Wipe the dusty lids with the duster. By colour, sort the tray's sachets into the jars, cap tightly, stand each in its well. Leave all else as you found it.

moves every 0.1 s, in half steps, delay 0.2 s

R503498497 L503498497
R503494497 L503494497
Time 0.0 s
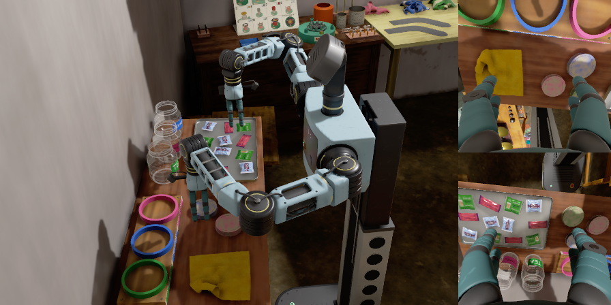C535 R490746659500600500508500400112t519434631i519566631m481566631r481434631e545704710 L460765558500600500492500600112t519566631i519434631m481434631r481566631e504722497

R504484499e499482498 L503484497e498484501
R503468500e500466500 L502468499e498468501
R503450500e499450498 L502450499e498454501
R503438497e500440497 L504440499e500448503
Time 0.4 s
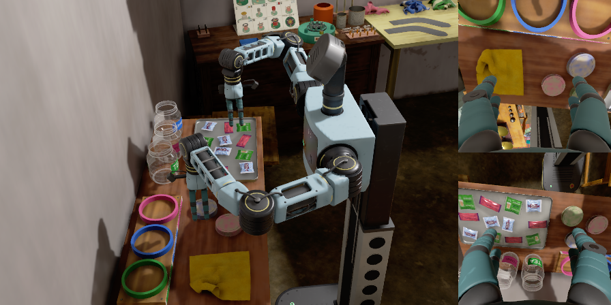C535 R490744659500600500508500400112t519434631i519566631m481566631r481434631e545703710 L460764558500600500492500600112t519566631i519434631m481434631r481566631e504721497

R503444497e500442497 L504444499e498450501
R503448497e499446498 L503450497e498452501
R503448497e499446498 L502450499e498450501
R503448497e499448498 L502450499e498452501
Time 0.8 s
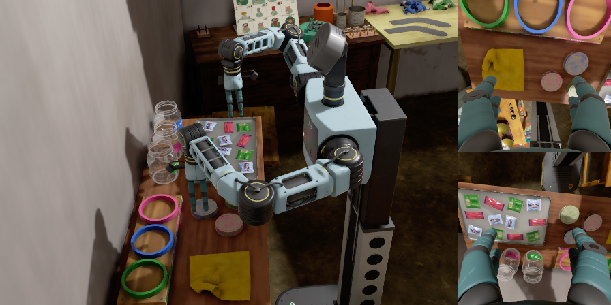C535 R490735659500600500508500400112t519434631i519566631m481566631r481434631e545695710 L460754558500600500492500600112t519566631i519434631m481434631r481566631e504713497

R504454499e499452498 L502452499e498456501
R504456499e500452500 L503454497e500456500
R503452500e500448500 L503452497e500452500
R502452499e497446500 L503452497e500450500
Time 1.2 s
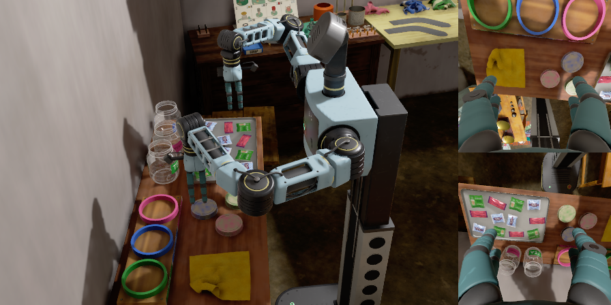C535 R490726659500600500508500400112t519434631i519566631m481566631r481434631e545687710 L460746558500600500492500600112t519566631i519434631m481434631r481566631e504705497

R503460497e497452500 L503460497e500454500
R503474497 L503476497e500468500
Le500484500
hold
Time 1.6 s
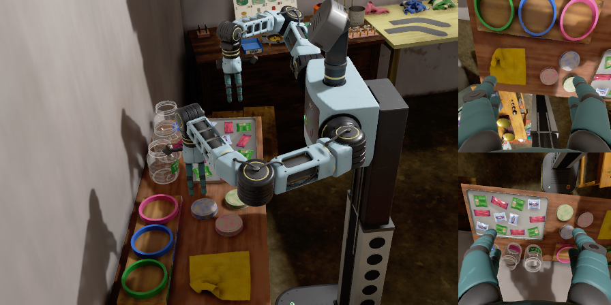C535 R490719659500600500508500400112t519434631i519566631m481566631r481434631e545678710 L460738558500600500492500600112t519566631i519434631m481434631r481566631e504696497

hold
hold
B504494497
B511483492
L498498504 B518470486
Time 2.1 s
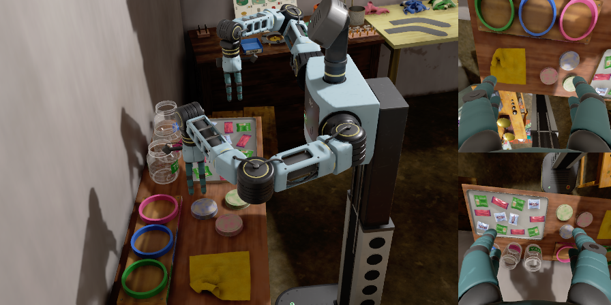C535 R490718659500600500508500400112t519434631i519566631m481566631r481434631e545677710 L460738558500600500492500600112t519566631i519434631m481434631r481566631e504694497

B524460480
B528455477
B528455478
B524460481
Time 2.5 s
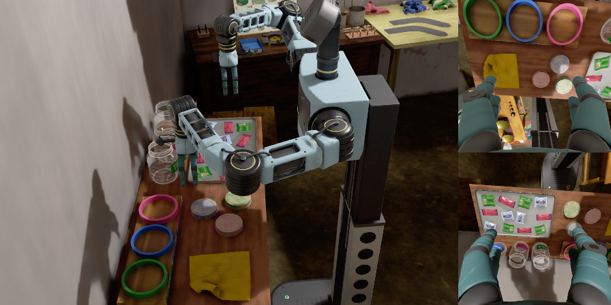C535 R485717672500600501504501400112t519434631i519566631m481566631r481434631e542677723 L452738572500600500496500600112t519566631i519434631m481434631r481566631e493694511

B518470486
B510483491
hold
hold
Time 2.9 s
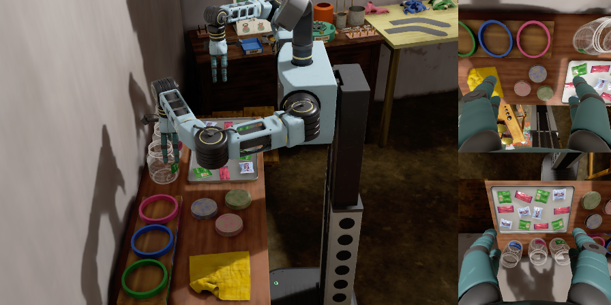C535 R477719698500600499498499400112t519434631i519566631m481566631r481434631e539677741 L438738600500600499502501600112t519566631i519434631m481434631r481566631e477694532

hold
hold
hold
hold
